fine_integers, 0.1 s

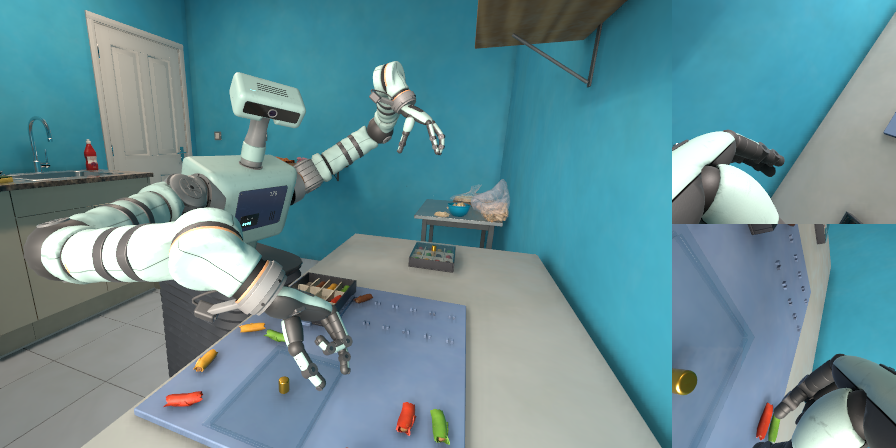R 678 -382 68, 60 -15 -79, 25 97 0, 14, tips 13 21 105, 13 58 106, 5 37 62. L 561 158 318, 0 0 -100, -100 0 0, 81, tips 13 10 103, 18 -89 104, 3 -90 105. Camera 868 -657 329, -55 80 -24, 82 57 2
67811,-38175,6766,3105,24603,-1054,1421,1311,2067,10467,1285,5819,10558,542,3678,6243,56105,15834,31793,-22207,22216,0,8060,1273,1032,10332,1781,-8903,10426,342,-8951,10525

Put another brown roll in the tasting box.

69677,-40963,5970,1321,24209,-556,1429,1321,2048,10469,1273,5820,10542,539,3685,6261,56122,15840,31783,-22212,22220,2,8060,1273,1032,10332,1781,-8903,10426,342,-8952,10525
